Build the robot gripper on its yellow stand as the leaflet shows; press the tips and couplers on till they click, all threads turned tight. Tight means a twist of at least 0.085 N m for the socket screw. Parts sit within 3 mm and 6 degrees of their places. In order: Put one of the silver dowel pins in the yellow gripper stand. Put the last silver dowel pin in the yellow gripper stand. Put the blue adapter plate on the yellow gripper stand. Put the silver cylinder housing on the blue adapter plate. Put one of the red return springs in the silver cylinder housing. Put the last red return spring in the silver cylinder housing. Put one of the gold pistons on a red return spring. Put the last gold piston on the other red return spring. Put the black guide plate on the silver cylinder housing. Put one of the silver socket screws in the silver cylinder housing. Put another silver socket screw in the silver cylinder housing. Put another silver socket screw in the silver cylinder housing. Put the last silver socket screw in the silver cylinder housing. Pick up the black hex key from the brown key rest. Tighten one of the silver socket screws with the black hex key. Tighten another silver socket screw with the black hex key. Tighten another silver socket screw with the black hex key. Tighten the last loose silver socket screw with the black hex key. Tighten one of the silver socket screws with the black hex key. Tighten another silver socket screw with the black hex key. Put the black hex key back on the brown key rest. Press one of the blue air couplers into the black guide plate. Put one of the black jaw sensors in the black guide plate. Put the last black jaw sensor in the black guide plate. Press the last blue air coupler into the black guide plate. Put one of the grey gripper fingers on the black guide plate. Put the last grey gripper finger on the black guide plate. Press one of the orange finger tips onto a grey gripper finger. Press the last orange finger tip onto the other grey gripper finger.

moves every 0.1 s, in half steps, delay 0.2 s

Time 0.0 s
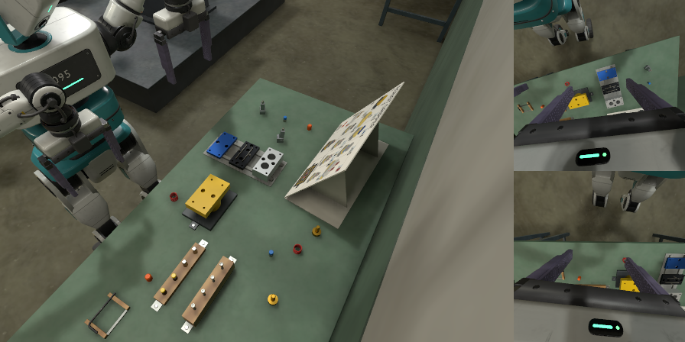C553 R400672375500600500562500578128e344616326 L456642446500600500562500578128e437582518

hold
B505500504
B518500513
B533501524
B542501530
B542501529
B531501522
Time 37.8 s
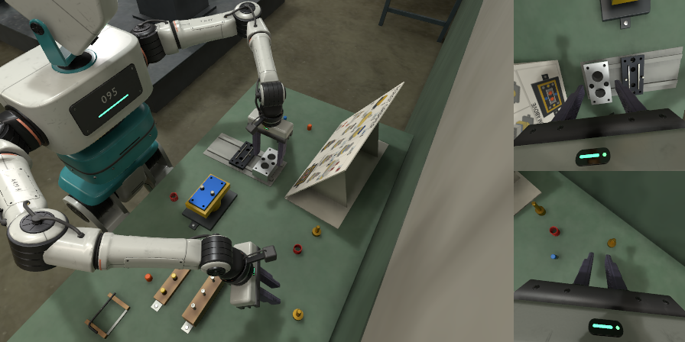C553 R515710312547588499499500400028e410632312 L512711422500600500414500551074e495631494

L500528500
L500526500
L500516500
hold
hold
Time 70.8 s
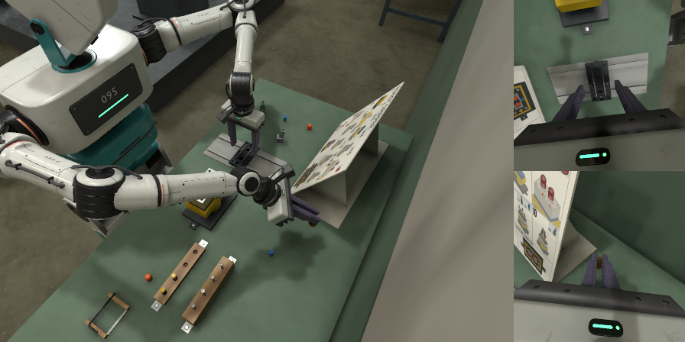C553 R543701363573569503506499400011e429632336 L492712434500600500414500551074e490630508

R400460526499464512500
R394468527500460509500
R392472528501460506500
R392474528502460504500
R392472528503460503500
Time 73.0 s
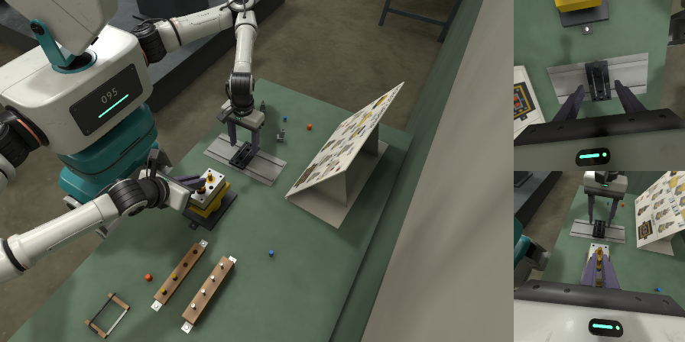C553 R463687382538567564586500449011e378634295 L492712434500600500414500551074e490631508

R500510500e500496500
R500510500
R500508500
R500508500
R500510500
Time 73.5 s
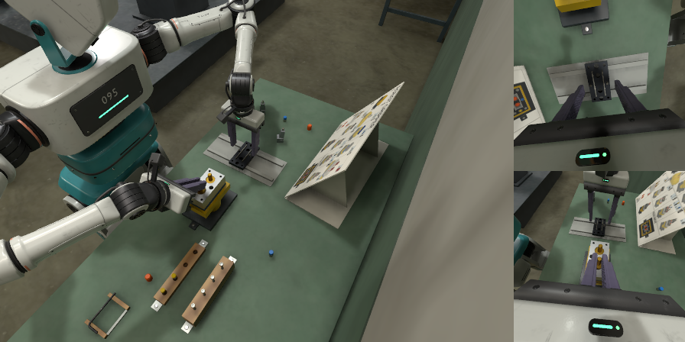C553 R463690382538567564586500449011e378635295 L492712434500600500414500551074e490631508

R500510500
R500510500
R500510500
hold
hold
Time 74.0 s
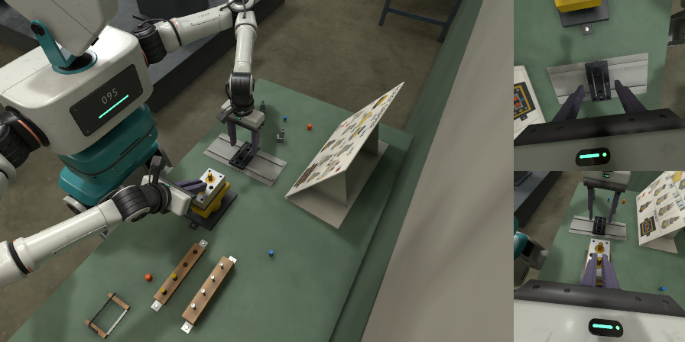C553 R464692382538567564586500449011e378636295 L492712434500600500414500551074e490631508

L502512499
L502524499
L500530500
L499528498
L499528498
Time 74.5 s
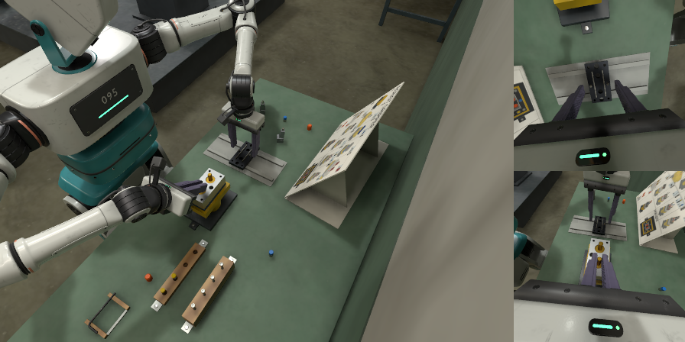C553 R464692382538567564586500449011e378636295 L492715434500600500414500551074e490632507

L502526499
L500516500
hold
hold
R500504500500500500510 L502500499500500500474
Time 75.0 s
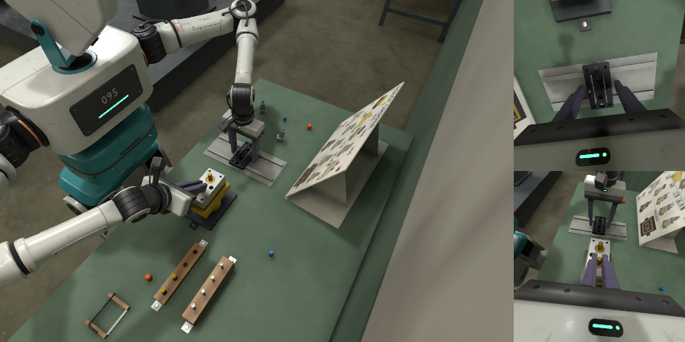C553 R464692382538567564586500449011e378636295 L492722434500600500414500551074e491635506

R500504500500500500508
L500500500
hold
R500500500
hold
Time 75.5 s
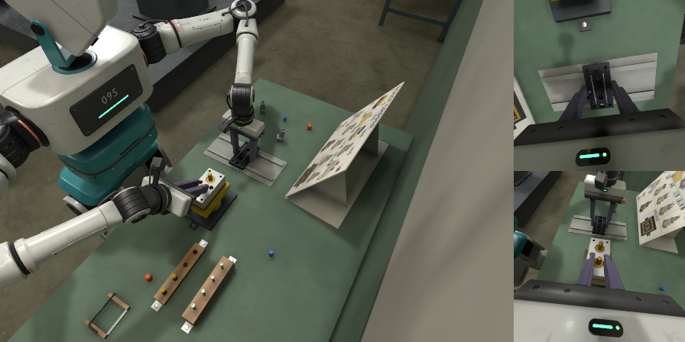C553 R464693382538567564586500449020e378636295 L492722434500600500414500551058e491635506

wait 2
R500476500 L500476500
R501456493496500502500 L499450498
R506462464485496505500 L495424489e498466496
R512482435476494509503 L489410481e500458491
R516504420470492512500 L481408465e507460472
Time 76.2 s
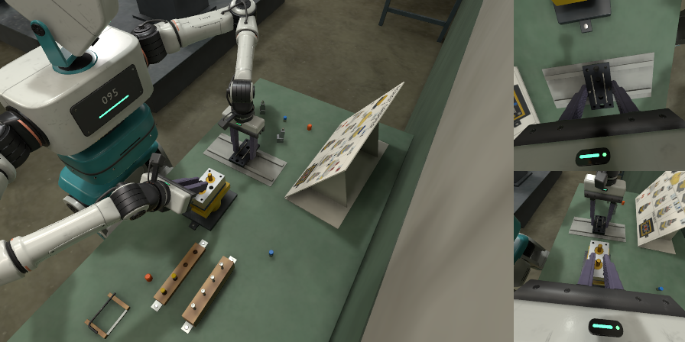C553 R464688381538568563586500449019e378634295 L492717434500600500414500551058e491633507

R516518415466492511500 L474414453e511460457
R517524413466490511500 L467426438e515456436
R517526413466490513500 L460440428e514458421
R517524413466490513500 L456454419e513464413
R517524413466492513500 L453464414e508468408
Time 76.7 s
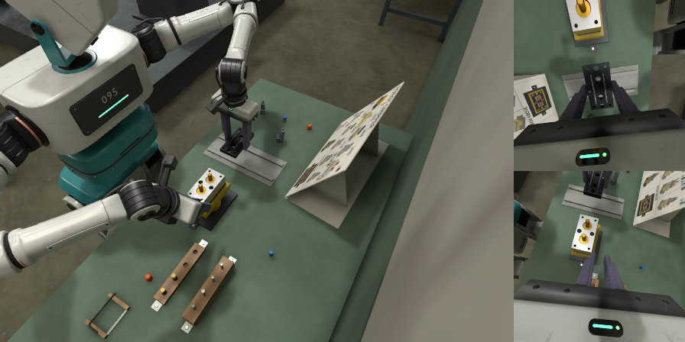C553 R468689360526586544590495457022e383627297 L486693423500600500414500551058e493621497

R517524413467492515500 L453472412e502472404
R515524414467490515504 L452476410e495476403
R517526413467488515500 L452484410e490484403
R516528415467490515500 L454494415e486486412
R510534436475494512500 L465512439e490500434
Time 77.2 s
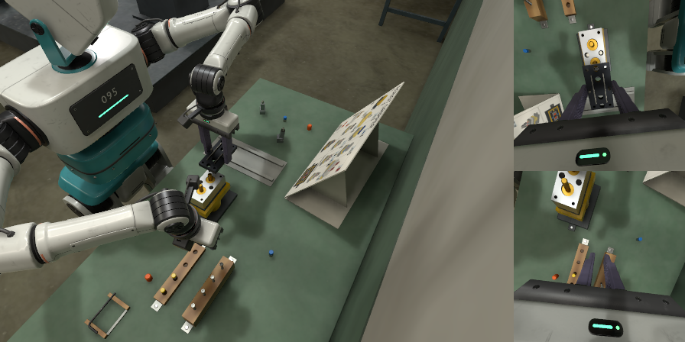C553 R472695337510598518594497467022e394623302 L473684400500600501414500551058e494613471

R506538460484496508500 L481526465e496510462
R504526480 L493520485
R503510497
hold
hold
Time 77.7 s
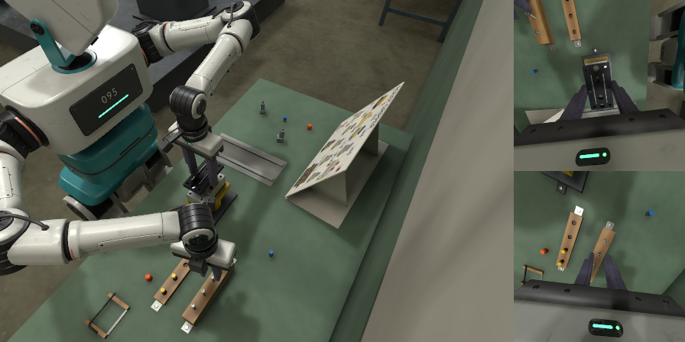C553 R475704322500600500596500473026e402624307 L466687385500600500414500551058e492613455

L500500500
L500504500500498500500
L500508500
L500510500
L500510500
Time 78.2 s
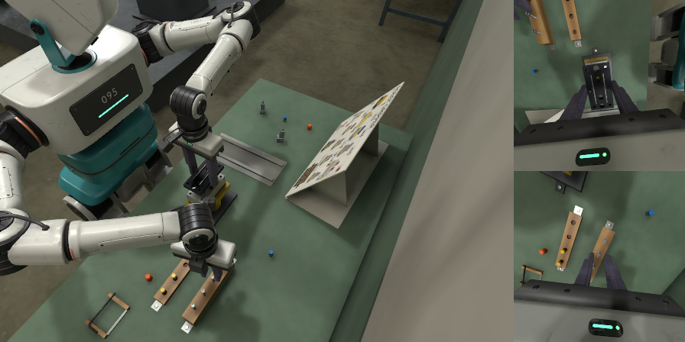C553 R475704322500600500596500473026e402624307 L466687385500600500414500551058e492613455

L500510500
L500510500
L500510500
L500510500
L500510500
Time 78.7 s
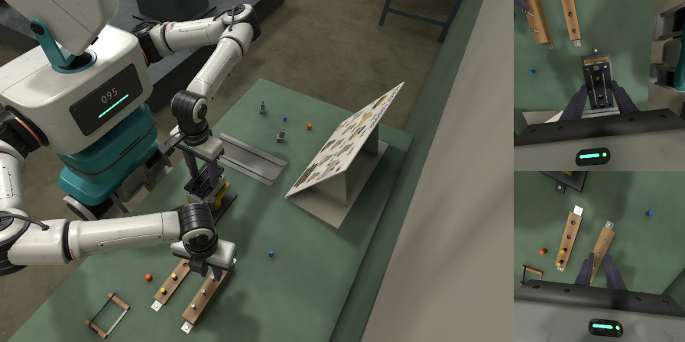C553 R475704322500600500596500473026e402624307 L466690385500600500414500550058e492614455

L500510500
L500510500
L500510500
L500510500
L500508500
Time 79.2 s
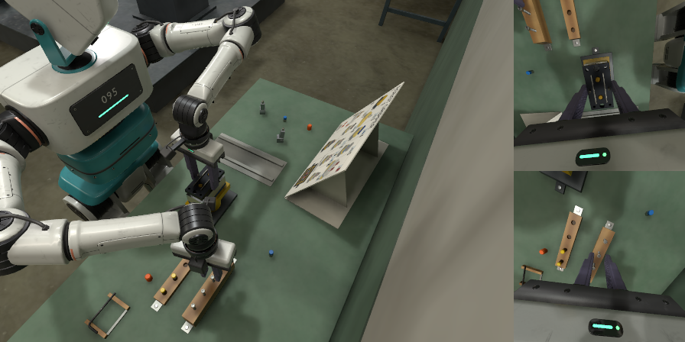C553 R475704322500600500596500473026e402624307 L466694385500600500414500550058e493616455

L500508500
L500510500
hold
hold
R499510498
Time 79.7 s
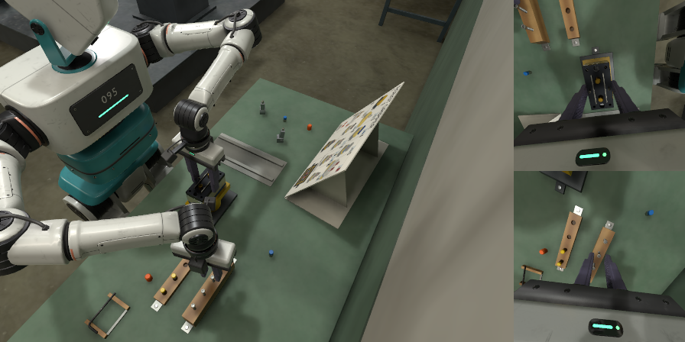C553 R475704322500600500596500473026e402624307 L466696385500600500414500550058e493617454

R499520498
R499526498
R500524500
hold
R500504500
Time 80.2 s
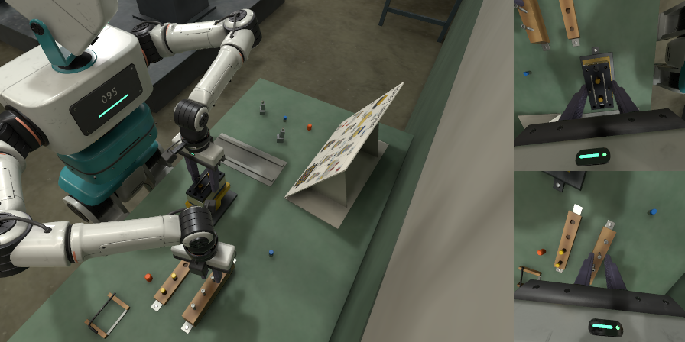C553 R475707322500600500596500473026e402625307 L466696385500600500414500550058e493617454

R500500500500500500474 L500504500500500500510
L500504500500500500507
hold
hold
hold
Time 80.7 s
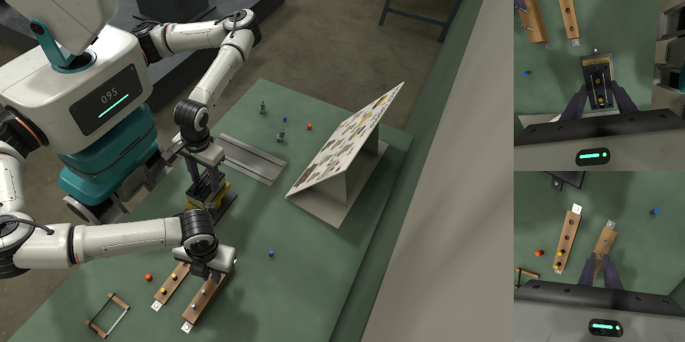C553 R475709322500600500596500473010e402626307 L466696385500600500414500550058e493617454

hold
hold
hold
R500482500 L500474500
R500460500 L503450505
R501446502 L512440532
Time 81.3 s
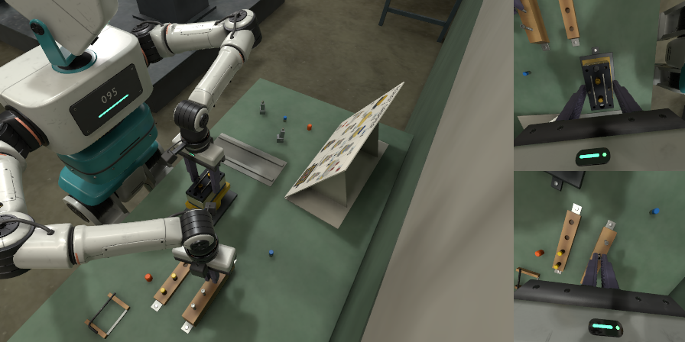C553 R475709322500600500596500473009e402626307 L466696385500600500414500550065e493617454

R498442505500498500500 L526444561
R497434526500496500500 L538458582
R490432549499492503500 L542474595e504496604
R484442571499490503500 L543482599e498502609
R482454585500488500500 L545484598e492510607
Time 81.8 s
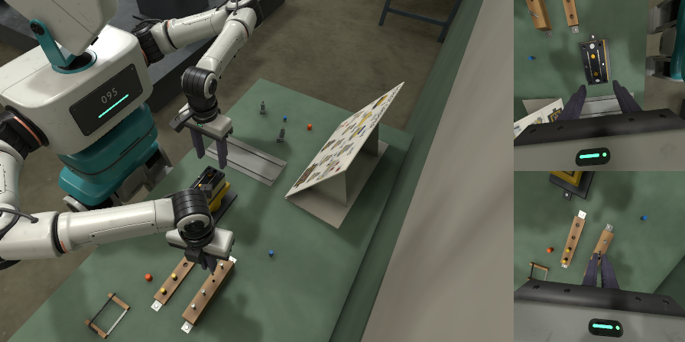C553 R474693325501600500597499475009e401620307 L472682399500600499414500550065e494612469

R480464591500486500500 L545484598e485516606
R481466592501486502500 L544482601
R481468592503486501500e517470527 L544482601
R481468592503486501500 L545482598
R479470593501486502500 L545484598
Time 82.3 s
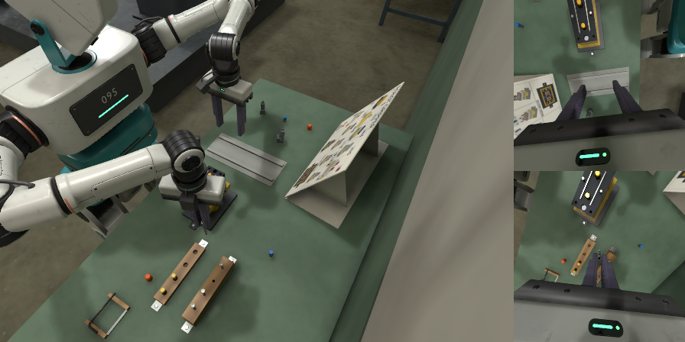C553 R469681349500600499599500487009e403612312 L484678426500600499414500550065e491616499

R481474588501486502500 L546484600
R486488570500490500500 L546482600
R490502549502494499500 L544482594
R496506524502496499500 L536486578
R498504505 L529490557
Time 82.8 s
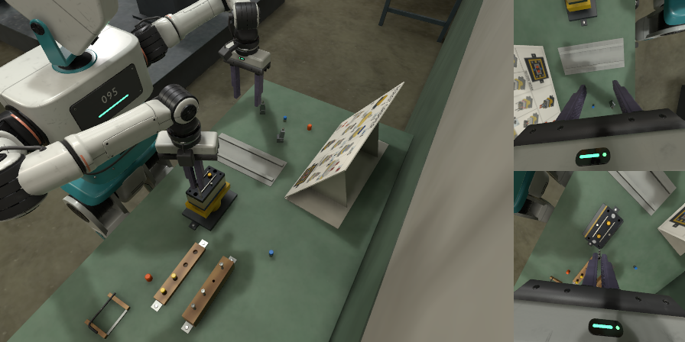C553 R464675371500600499600500498009e408605320 L496673453500600499414500550065e480625522

L516496530
hold
hold
L500500500
hold
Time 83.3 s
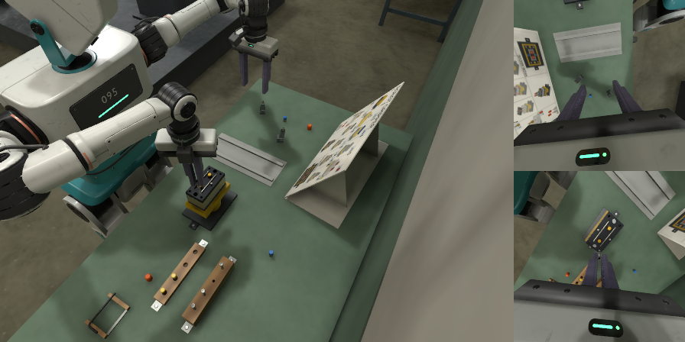C553 R464676373500600500600500500009e409605321 L501671463500600500414500550065e474630529

R502504499501500502500
R501508497
R501512497
R500510500
R500510500
R500512500
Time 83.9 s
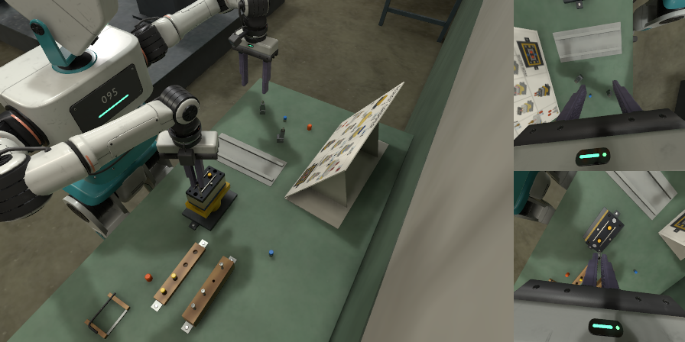C553 R464678372499600500600501500009e410606321 L501671463500600500414500550065e474629529

R500512500
R500510500
R500510500
R500512500
R500512500
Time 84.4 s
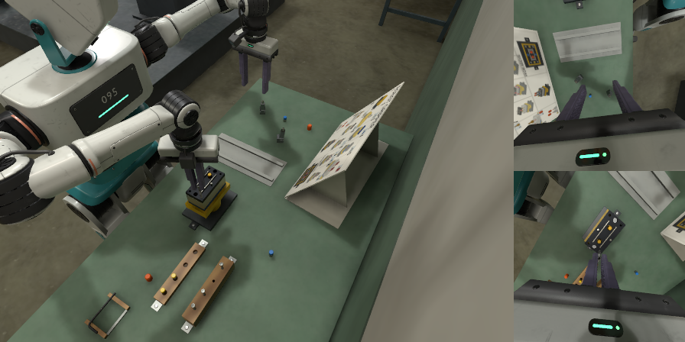C553 R464681372499600500600501500009e410607321 L501671463500600500414500550065e474629529

R500510500
R500510500
R500510500
R500512500
R500512500
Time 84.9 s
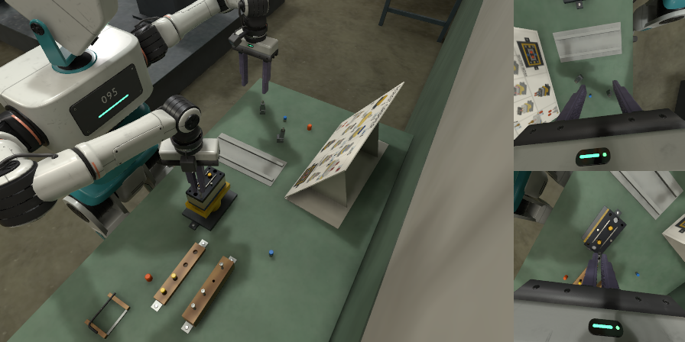C553 R464684372499600500600501500009e411609320 L501671463500600500414500550065e474629529

R500510500
R500510500
R500512500
R500510500
R500510500
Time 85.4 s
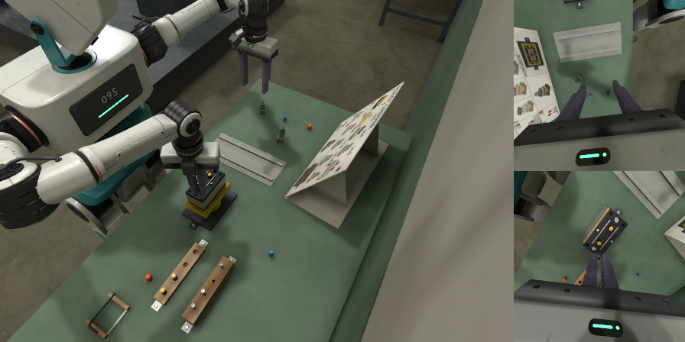C553 R464687372499600500600501500009e411610320 L501671463500600500414500550065e474629529

R500510500
R500512500
R500512500
R500512500
R500510500e502498504
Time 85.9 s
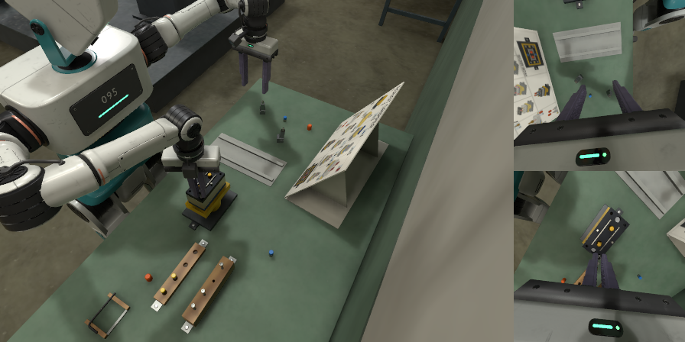C553 R464690372499600500600501500009e412612320 L501671463500600500414500550065e474629529

R500510500
R501508502
R500506500
hold
hold
